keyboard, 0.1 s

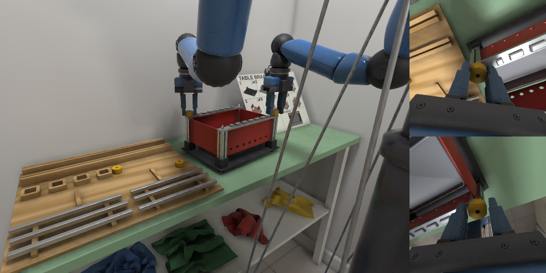R 260 201 808, -1 100 0, 93 0 37, 37. L -55 202 790, 0 100 0, 100 0 4, 29. Base. Camera 362, 0 35 94, 100 0 0

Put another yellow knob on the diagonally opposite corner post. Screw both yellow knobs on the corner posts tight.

R> x37 L> x29
